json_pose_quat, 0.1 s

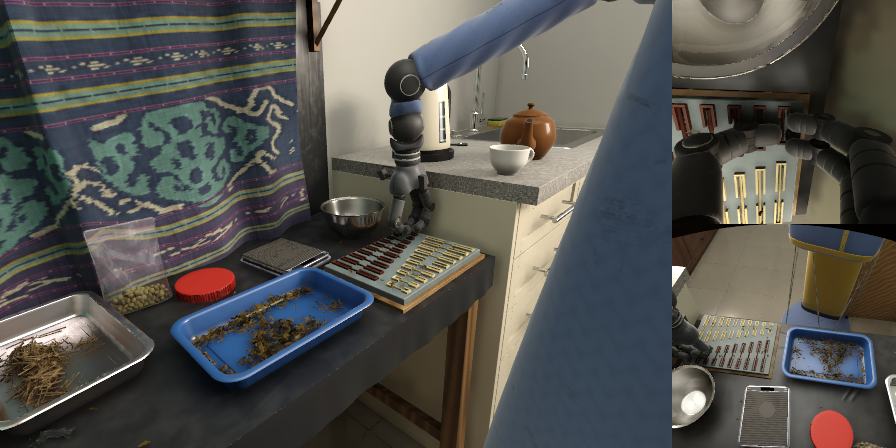R 760 -283 31, 2 -10 -100, 26 -96 10, 4, tips 0 -14 159, 15 12 160, -15 12 160. Base. Camera 49 311 385, 83 -45 -34, -49 -87 -4
{"arm": {"position": [0.760, -0.283, 0.031], "rotation": [0.049, 0.990, 0.131, 0.006], "gripper": 0.004, "thumb": [0.000, -0.014, 0.159], "index": [0.015, 0.012, 0.160], "middle": [-0.015, 0.012, 0.160]}, "base": [0.000, 0.000, 0.000]}

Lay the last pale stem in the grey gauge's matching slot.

{"arm": {"middle": [-0.015, 0.013, 0.160]}}
